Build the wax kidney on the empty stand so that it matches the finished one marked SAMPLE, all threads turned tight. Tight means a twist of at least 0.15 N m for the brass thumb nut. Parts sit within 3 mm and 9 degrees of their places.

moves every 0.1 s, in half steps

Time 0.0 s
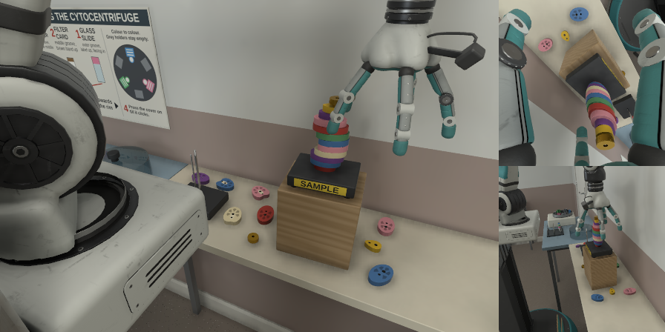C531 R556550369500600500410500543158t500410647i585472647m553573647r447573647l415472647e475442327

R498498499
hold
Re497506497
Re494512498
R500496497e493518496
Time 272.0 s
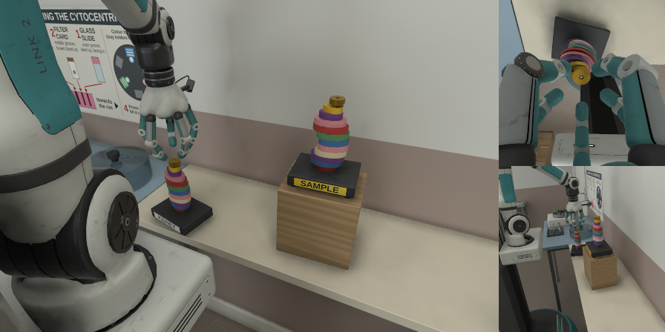C531 R455578405500600501520501402053t500465647i533489647m520527646r480528647l467489646e452467315

R501446498
R503460500
R501476498
R501488498i501500500
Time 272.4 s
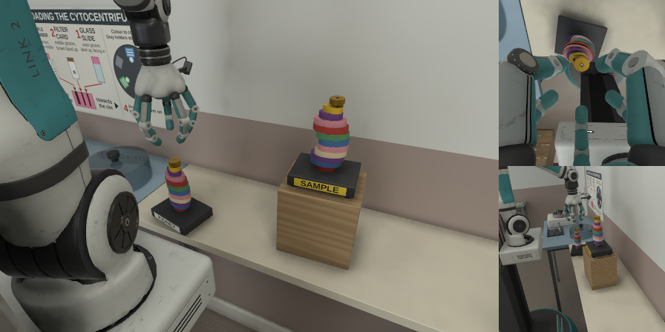C531 R454569405500600500520500402064t500460647i537488647m523532646r476532647l462488646e451467311

hold
hold
hold
hold
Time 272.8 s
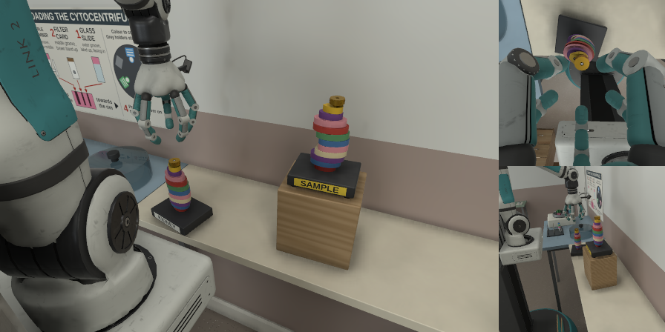C531 R454568405500600500520500402064t500460647i538488647m523533646r476532647l462487646e451467311

hold
hold
hold
hold
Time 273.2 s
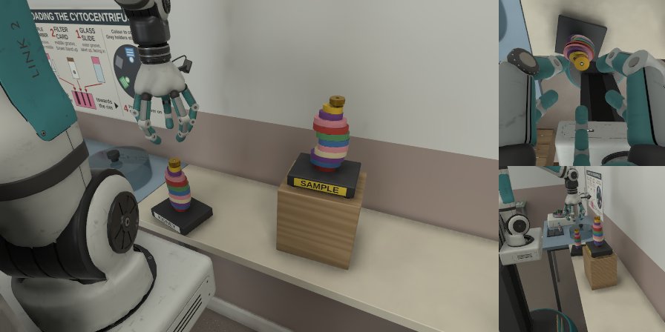C531 R454569405500600500520500402064t500460647i538488647m523533646r476532647l462487646e451467311

done
